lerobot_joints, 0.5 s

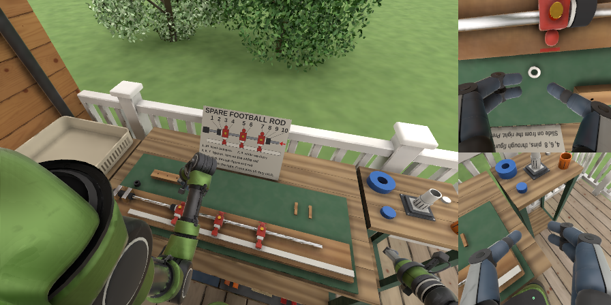R joints 27 -11 132 46 -85 75, 500 -330 185, 68 -22 -70, -31 -95 0, 42, tips 0 -30 145, 12 29 147, -12 29 146. L joints 17 4 107 -39 -97 -114, 456 404 61, 0 0 -100, -5 100 0, 35, tips 0 27 130, 12 -26 131, -12 -26 131. Torso joints 630. Base. Head 29 47. Camera 101 38 837, 60 33 -73, 48 -88 0
{"right_j1.pos": 27.3, "right_j2.pos": -11.1, "right_j3.pos": 132.2, "right_j4.pos": 46.5, "right_j5.pos": -84.9, "right_j6.pos": 74.8, "right_grip.pos": 33, "right_thumb_x.pos": 0.0, "right_thumb_y.pos": -30.1, "right_thumb_z.pos": 145.2, "right_index_x.pos": 11.5, "right_index_y.pos": 28.9, "right_index_z.pos": 146.6, "right_middle_x.pos": -11.5, "right_middle_y.pos": 29.1, "right_middle_z.pos": 146.2, "left_j1.pos": 16.7, "left_j2.pos": 3.6, "left_j3.pos": 106.7, "left_j4.pos": -38.8, "left_j5.pos": -97.2, "left_j6.pos": -113.5, "left_grip.pos": 28, "left_thumb_x.pos": 0.0, "left_thumb_y.pos": 26.7, "left_thumb_z.pos": 129.9, "left_index_x.pos": 11.5, "left_index_y.pos": -25.7, "left_index_z.pos": 130.7, "left_middle_x.pos": -11.5, "left_middle_y.pos": -25.7, "left_middle_z.pos": 130.8, "t1.pos": 629.7, "forward.pos": 0.0, "left.pos": 0.0, "turn_left.pos": 0.0, "pan.pos": 28.5, "tilt.pos": 46.9}

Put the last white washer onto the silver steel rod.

{"right_j1.pos": 27.3, "right_j2.pos": -11.1, "right_j3.pos": 132.3, "right_j4.pos": 46.5, "right_j5.pos": -84.9, "right_j6.pos": 74.8, "right_grip.pos": 34, "right_thumb_x.pos": 0.0, "right_thumb_y.pos": -30.2, "right_thumb_z.pos": 145.1, "right_index_x.pos": 11.5, "right_index_y.pos": 28.6, "right_index_z.pos": 146.4, "right_middle_x.pos": -11.5, "right_middle_y.pos": 29.2, "right_middle_z.pos": 146.1, "left_j1.pos": 16.5, "left_j2.pos": 2.9, "left_j3.pos": 104.4, "left_j4.pos": -38.7, "left_j5.pos": -94.7, "left_j6.pos": -111.4, "left_grip.pos": 28, "left_thumb_x.pos": 0.0, "left_thumb_y.pos": 26.8, "left_thumb_z.pos": 129.8, "left_index_x.pos": 11.5, "left_index_y.pos": -25.8, "left_index_z.pos": 130.6, "left_middle_x.pos": -11.5, "left_middle_y.pos": -25.8, "left_middle_z.pos": 130.8, "t1.pos": 629.7, "forward.pos": 0.0, "left.pos": 0.0, "turn_left.pos": 0.0, "pan.pos": 28.5, "tilt.pos": 46.9}
